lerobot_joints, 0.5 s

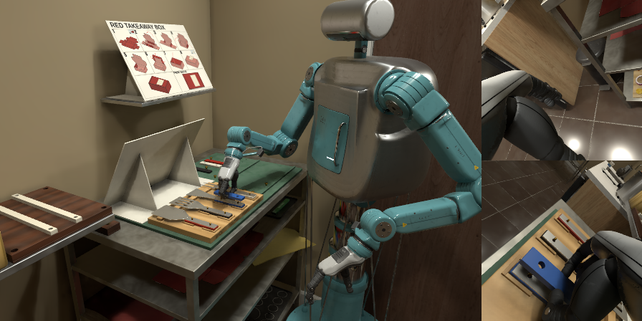R joints 21 15 -28 106 30 -76 -11, 447 -77 918, 1 1 -100, 70 72 1, 11, tips 17 28 107, 18 64 108, 7 45 63. L joints -35 28 4 120 15 -43 16, 270 330 804, 0 0 -100, -100 0 0, 96, tips 15 12 123, 21 -106 124, 4 -106 125. Torso joints 401. Base. Camera 699 999 1432, -25 -91 -32, -96 26 0
{"right_j1.pos": 21.2, "right_j2.pos": 14.6, "right_j3.pos": -28.3, "right_j4.pos": 105.7, "right_j5.pos": 30.4, "right_j6.pos": -76.3, "right_j7.pos": -11.4, "right_grip.pos": 11, "right_thumb_x.pos": 17.5, "right_thumb_y.pos": 28.5, "right_thumb_z.pos": 106.7, "right_index_x.pos": 17.5, "right_index_y.pos": 64.1, "right_index_z.pos": 108.0, "right_middle_x.pos": 6.6, "right_middle_y.pos": 44.6, "right_middle_z.pos": 62.8, "left_j1.pos": -35.2, "left_j2.pos": 28.0, "left_j3.pos": 3.7, "left_j4.pos": 119.8, "left_j5.pos": 14.9, "left_j6.pos": -43.4, "left_j7.pos": 15.5, "left_grip.pos": 100, "left_thumb_x.pos": 15.2, "left_thumb_y.pos": 12.0, "left_thumb_z.pos": 123.1, "left_index_x.pos": 21.2, "left_index_y.pos": -105.6, "left_index_z.pos": 124.2, "left_middle_x.pos": 4.1, "left_middle_y.pos": -106.2, "left_middle_z.pos": 125.3, "t1.pos": 400.5, "forward.pos": 0.0, "left.pos": 0.0, "turn_left.pos": 0.0}

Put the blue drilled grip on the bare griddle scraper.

{"right_j1.pos": 20.4, "right_j2.pos": 15.2, "right_j3.pos": -28.1, "right_j4.pos": 104.7, "right_j5.pos": 31.6, "right_j6.pos": -74.8, "right_j7.pos": -12.6, "right_grip.pos": 0, "right_thumb_x.pos": 18.3, "right_thumb_y.pos": 35.5, "right_thumb_z.pos": 103.9, "right_index_x.pos": 18.7, "right_index_y.pos": 56.5, "right_index_z.pos": 104.9, "right_middle_x.pos": 6.6, "right_middle_y.pos": 44.6, "right_middle_z.pos": 62.8, "left_j1.pos": -35.3, "left_j2.pos": 28.0, "left_j3.pos": 3.7, "left_j4.pos": 119.8, "left_j5.pos": 14.9, "left_j6.pos": -43.4, "left_j7.pos": 15.5, "left_grip.pos": 100, "left_thumb_x.pos": 15.1, "left_thumb_y.pos": 11.9, "left_thumb_z.pos": 123.1, "left_index_x.pos": 21.2, "left_index_y.pos": -105.6, "left_index_z.pos": 124.3, "left_middle_x.pos": 4.1, "left_middle_y.pos": -106.1, "left_middle_z.pos": 125.3, "t1.pos": 400.5, "forward.pos": 0.0, "left.pos": 0.0, "turn_left.pos": 0.0}
